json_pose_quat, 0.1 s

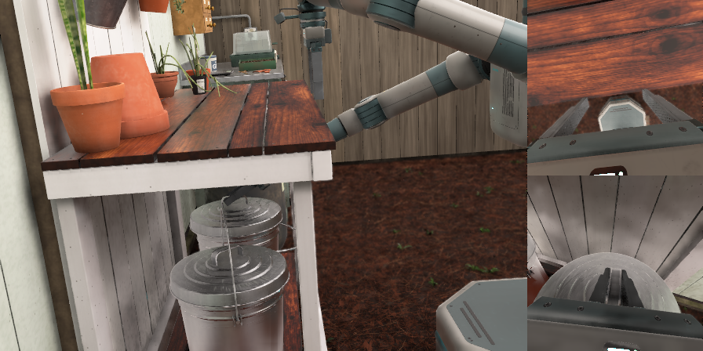R 928 -427 373, 85 18 -50, 20 -98 0, 25. L 617 -4 788, 0 0 -100, 0 -100 0, 128. Camera 714 1502 976, 4 -96 -26, -100 -2 -8
{"right": {"position": [0.928, -0.427, 0.373], "rotation": [0.052, -0.862, -0.088, -0.496], "gripper": 0.025}, "left": {"position": [0.617, -0.004, 0.788], "rotation": [0.001, -1.000, 0.000, 0.001], "gripper": 0.128}}

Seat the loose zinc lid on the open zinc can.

{"right": {"position": [0.928, -0.427, 0.366], "gripper": 0.000}, "left": {"position": [0.616, -0.004, 0.788], "rotation": [0.000, -1.000, 0.000, 0.001]}}
